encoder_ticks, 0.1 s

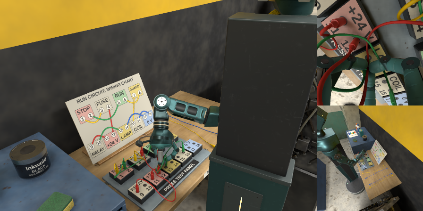R joints -108 15 89 43 -105 101, -104 325 68, 0 -8 -100, 94 33 -3, 8, tips 0 -14 137, 6 4 134, -13 8 138. Torso joints 775. Base. Camera -760 -72 757, 74 47 -48, 51 -86 -4
824,2218,3056,2540,858,3192,8,0,-14,137,6,4,134,-13,8,138,775,0,0,2048

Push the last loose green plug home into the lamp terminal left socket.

824,2218,3049,2538,864,3186,0,0,-10,135,5,3,134,-7,4,133,775,0,0,2048
